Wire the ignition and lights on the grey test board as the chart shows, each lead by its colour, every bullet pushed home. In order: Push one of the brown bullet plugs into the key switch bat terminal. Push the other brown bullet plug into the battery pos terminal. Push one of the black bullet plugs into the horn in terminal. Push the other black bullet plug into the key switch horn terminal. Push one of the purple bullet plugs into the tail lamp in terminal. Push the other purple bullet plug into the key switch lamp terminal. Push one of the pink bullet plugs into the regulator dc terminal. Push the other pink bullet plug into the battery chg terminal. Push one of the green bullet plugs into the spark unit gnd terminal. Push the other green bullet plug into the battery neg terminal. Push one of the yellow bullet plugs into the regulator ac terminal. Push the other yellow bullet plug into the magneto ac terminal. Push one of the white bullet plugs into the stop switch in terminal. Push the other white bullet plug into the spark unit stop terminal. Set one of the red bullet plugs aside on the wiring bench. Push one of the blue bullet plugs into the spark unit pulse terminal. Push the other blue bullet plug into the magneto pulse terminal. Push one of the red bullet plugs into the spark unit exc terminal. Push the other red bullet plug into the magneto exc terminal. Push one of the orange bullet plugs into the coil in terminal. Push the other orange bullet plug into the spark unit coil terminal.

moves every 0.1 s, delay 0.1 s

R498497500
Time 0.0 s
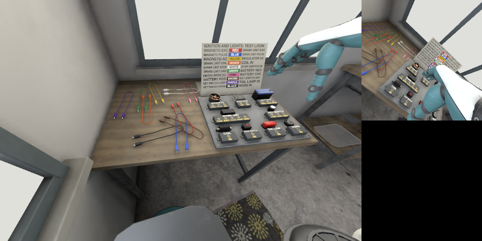C549 R569540315500600500476500597096t515488623i521606624m504606625r487607622l472604602e622536242

Rm500498500
Ri498500500m500481499r500489501l500498501
Ri496500500m500456485r500458494l502476507
Ri495500500m502446462r502437467l506446496
Rm502461457r503451448l507440468
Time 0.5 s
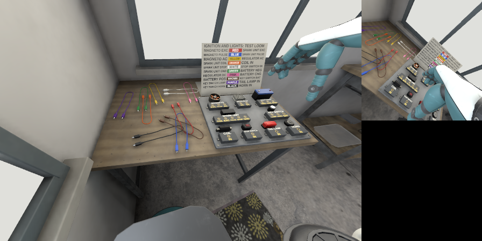C549 R569540315500600500476500597085t515488623i518605624m504570616r487575619l473587608e622536243

Ri498500500m502484471r502479458l505464455
Rl501490466
Rm500499494l500501485
Rm500500495r500500498
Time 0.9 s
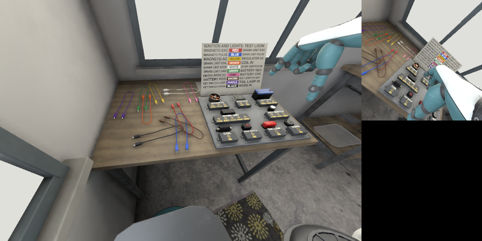C549 R569540315500600500476500597072t515488623i515605624m506544579r490539570l478538564e622536243

Rr500500498l500501497
R499496501500499500500r500500498
R500496503501497500500r500500498
R502495506501494500500e500510511
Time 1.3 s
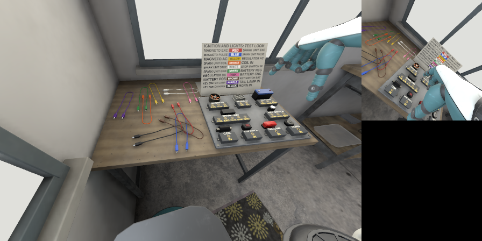C549 R570540316500600500475500597072t515488623i515606624m506544574r490539568l478539560e622536242

R503495510502491500500r500501499l501500500e500509512
R505494512502489499500r500501499e500508510
R506494514503487500500
R508495517503485500500
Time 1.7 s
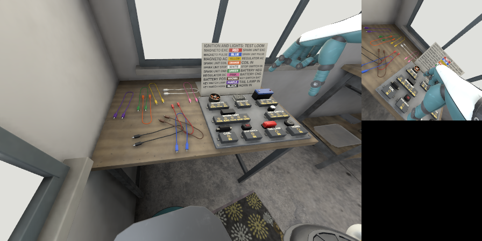C549 R572539320500600502463498593072t515488623i515606624m506544574r490540567l479539560e622540247

R509498519503483500500e497520522
R510500522505481500500e495521524
R510502524506480500500e493523526
R509505526506479500500e491524527
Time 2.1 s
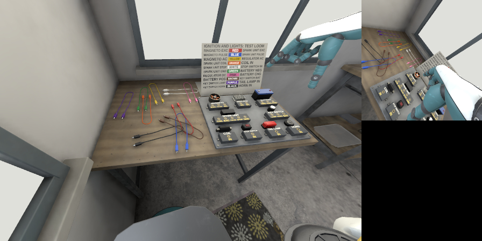C549 R576539328498600507443493582072t515488623i515606624m506544574r490540567l479539560e621547255

R508508528507477501500e489523528
R506511530508477501500e488523528
R505516530509476501500e486523528
R502519531510476501500e483523528
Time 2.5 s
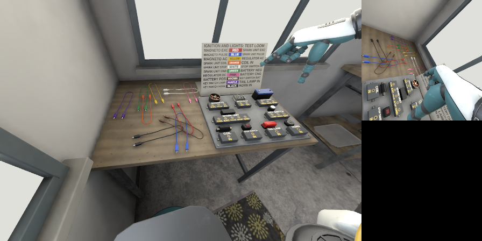C549 R580544339493599516421485559072t515488623i515606624m506544574r490540567l479539560e617557267

R498522531510476502500e482522527
R494523530511477502500e480521526
R491525529511477503500
R487527527511478503500
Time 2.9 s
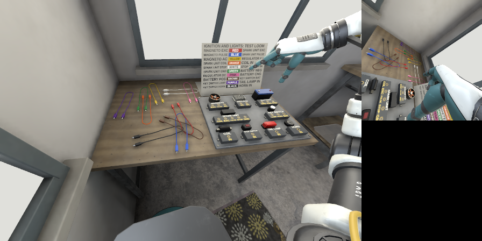C549 R579553352484595526407477528072t515488623i515606624m506544574r490540567l479539560e610566278

R484526525511480504500
R482524522511481504500
R481523520511483504500
R481521517510485504500
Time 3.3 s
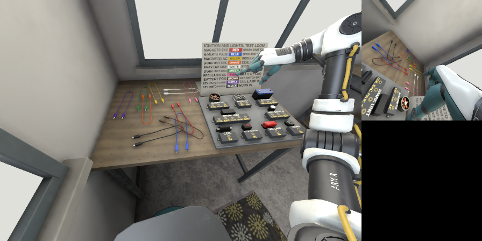C549 R572563363470590533405469498072t515488623i515606624m506544574r490540567l479539560e601573287

R481520514509487504500
R483516511508488503500
R485512508506491503500
R488508505505493502500
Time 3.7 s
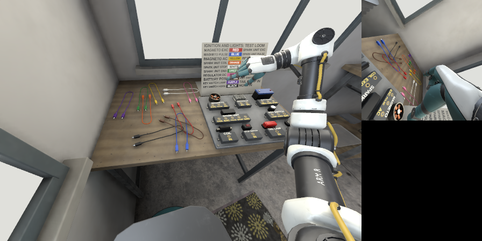C549 R565571369460584537409466478072t515488623i515606624m506544574r490540567l479539560e594577292

R491505503503496502500
R495502501502498501500
hold
hold
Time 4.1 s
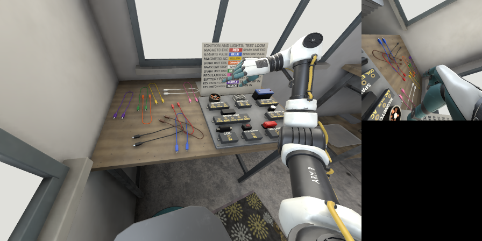C549 R562574371456582538411465472072t515488623i515606624m506544574r490540567l479539560e591578294

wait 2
R499498498
R499496497
hold
R499496497
hold
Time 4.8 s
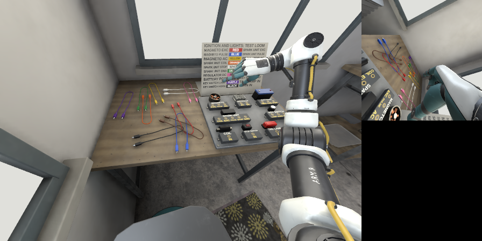C549 R562573370456582538411465472072t515488623i515606624m506544574r490540567l479539560e591578294

hold
hold
R499495498
R499488498e497489501
R499478497e496478500
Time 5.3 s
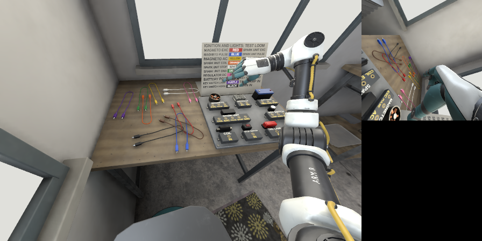C549 R562572370456582538411465472072t515488623i515606624m506544574r490540567l479539560e591578294

R499470497501500500500e494469500
R499468497e493468501
R499471498e492469502
R499474499e493470501
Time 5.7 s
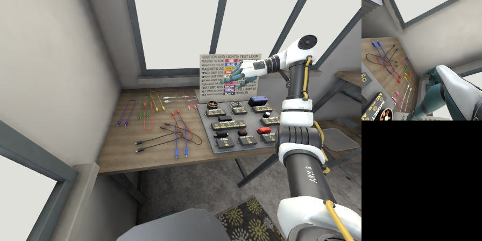C546 R561572375456581538411465471072t515488623i515606624m506544574r490540567l479539560e588579299

R499477499e494472500
R499479499e494473500
R499478499e494473500
R499480499e495474500
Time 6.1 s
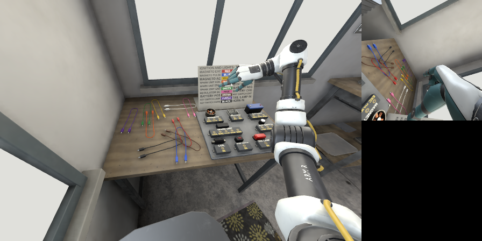C544 R560574380456581538411465471072t515488623i515606624m506544574r490540567l479539560e585579304

R498486499e496478499
R498495499499500499500
hold
hold
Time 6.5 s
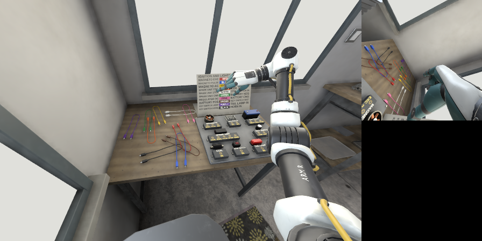C543 R559578383456582537411465471072t515488623i515606624m506544574r490540567l479539560e583578306

hold
hold
hold
B498499504
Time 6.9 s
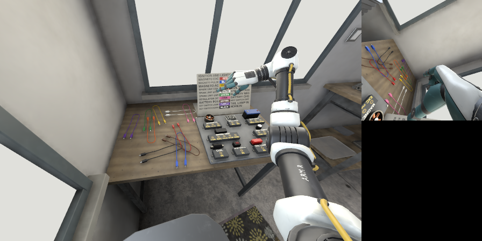C543 R559577383456582537411465471072t515488623i515606624m506544574r490540567l479539560e582578306

B495496515
B491491529
B486487543
B482483555
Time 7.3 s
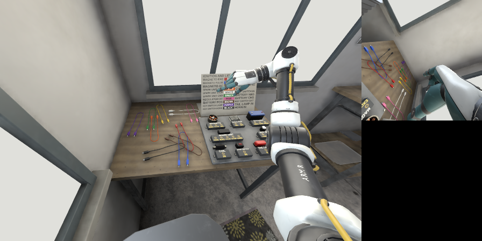C543 R559577383457582537411466471072t515488623i515606624m506544574r490540567l479539560e584578305

B480480565
B478478573
B476476578
B475476579
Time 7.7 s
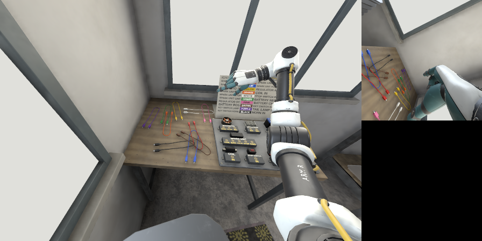C543 R559577383456582537411465471072t515488623i515606624m506544574r490540567l479539560e584578305

B475475579
B477477575
B479479568
B482482560
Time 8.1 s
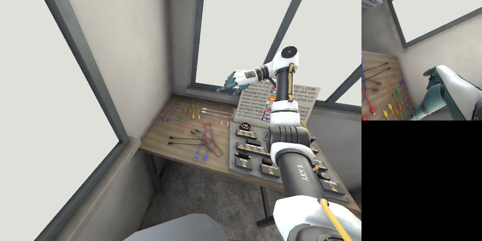C543 R559577383456582537411465471072t515488623i515606624m506544574r490540567l479539560e583578305

B485486549
B489490536
B493494522
hold
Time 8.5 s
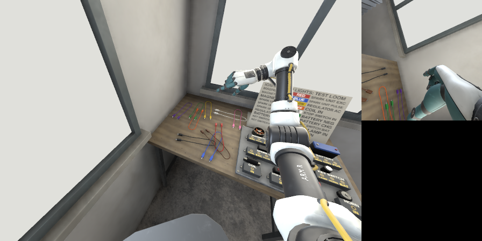C543 R558577383456582537411465471072t515488623i515606624m506544574r490540567l479539560e582578306

hold
hold
hold
hold
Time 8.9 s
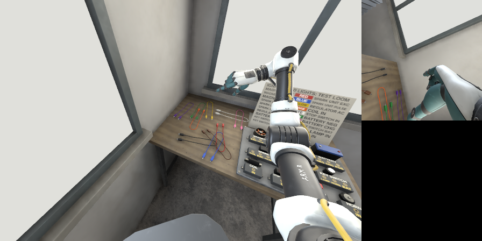C543 R559577383457582537411466471072t515488623i515606624m506544574r490540567l479539560e582578306

R499503497501499499500t500502501i500498501
R497511496502498498500t500512502i500489502
R494522495504497496500t500512501i500488501
R492532494506496494500t500512501i500490500
